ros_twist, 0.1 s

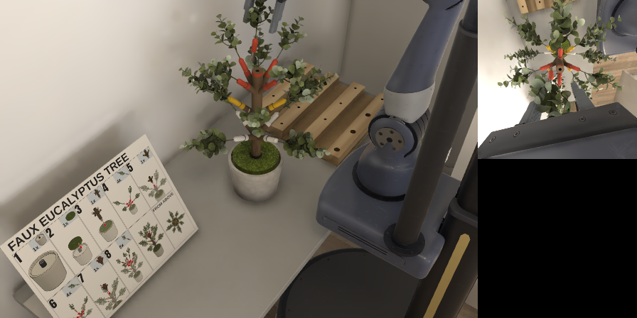R 395 78 525, 6 24 -97, -99 -10 -9, 55. Base. Camera -218 965 1173, 43 -56 -71, -80 -60 -1

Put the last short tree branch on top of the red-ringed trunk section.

twist: {linear: {x: -0.035, y: 0.043, z: 0.015}, angular: {x: -0.04, y: 0.20, z: 0.09}}
gripper: {position: 0.046}
cmd_vel: {linear: {x: 0.000, y: 0.000}, angular: {z: 0.00}}
